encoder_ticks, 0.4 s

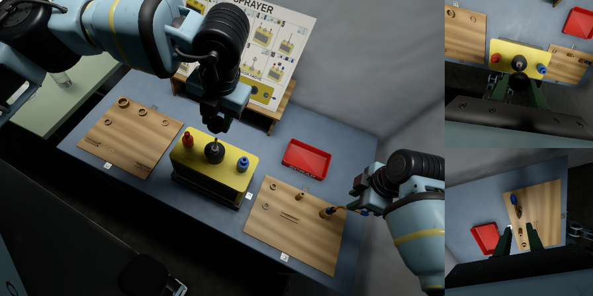R joints 123 59 -103 78 95 -84 104, 558 -457 181, -1 0 -100, -100 -8 1, 31. L joints 132 0 -85 74 -75 98 -100, 480 -69 344, -1 0 -100, 7 -100 0, 39. Torso joints 407. Base. Camera 222 -203 769, 43 19 -88, 49 -87 6
3444,2719,878,2930,3127,1097,3226,31,3554,2042,1076,2895,1190,3167,916,39,407,0,0,2048

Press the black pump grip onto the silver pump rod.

3425,2719,878,2930,3120,1117,3226,31,3553,2042,1076,2895,1190,3167,916,30,407,0,0,2048
